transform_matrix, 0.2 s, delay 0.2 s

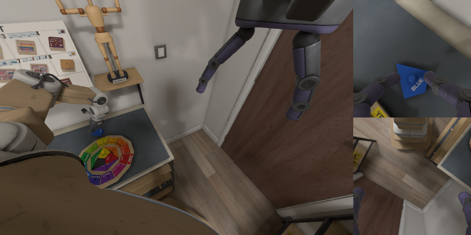R 283 24 530, 0 0 -100, 0 100 0, 126, tips 0 -74 146, 0 74 147. L 250 723 65, -14 56 -82, 97 24 0, 32, tips 0 24 146, 0 -24 147. Base. Camera 86 43 651, 61 33 -72, 48 -88 0
right matrix: -1.000 -0.001 -0.005 0.283 -0.001 1.000 0.000 0.024 0.005 0.000 -1.000 0.530; gripper: 0.126; thumb: 0.000 -0.074 0.146; index: 0.000 0.074 0.147
left matrix: -0.194 0.972 -0.136 0.250 0.796 0.237 0.557 0.723 0.573 -0.001 -0.819 0.065; gripper: 0.032; thumb: 0.000 0.024 0.146; index: 0.000 -0.024 0.147
base: 0.000 0.000 0.000

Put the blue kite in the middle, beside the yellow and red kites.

right matrix: -1.000 0.000 -0.003 0.283 0.000 1.000 0.001 0.024 0.003 0.001 -1.000 0.530
left matrix: -0.190 0.972 -0.141 0.250 0.793 0.237 0.562 0.723 0.579 -0.004 -0.815 0.036; gripper: 0.014; thumb: 0.000 0.015 0.146; index: 0.000 -0.014 0.147
